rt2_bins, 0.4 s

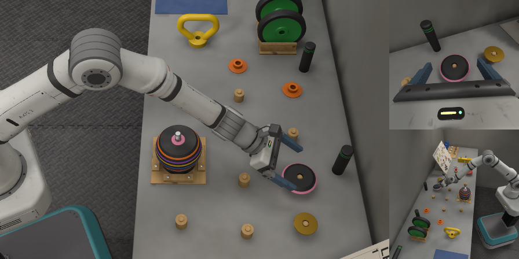R 760 -320 941, 63 -53 -57, -65 -76 0, 106. Camera 256 -772 2041, 24 50 -83, 90 -43 0

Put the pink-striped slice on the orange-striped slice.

0 138 121 116 127 127 129 9
